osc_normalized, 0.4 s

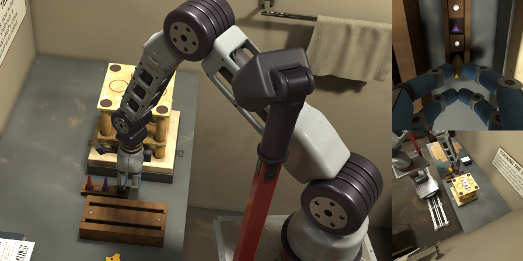R 568 399 814, 0 0 -100, 99 -17 0, 7, tips 18 -12 147, 18 11 147, -18 7 147, -18 -7 147. Base. Camera -454 435 2054, 70 -13 -70, -10 -99 9

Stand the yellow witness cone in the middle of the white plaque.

[0.000, 0.000, 0.025, 0.000, 0.000, 0.000, 1.00, 0.001, 0.010, -0.005, 0.000, 0.000, 0.000, 0.000, 0.000, 0.000, 0.000, 0.000, 0.000, 0.000, 0.000, 0.000]
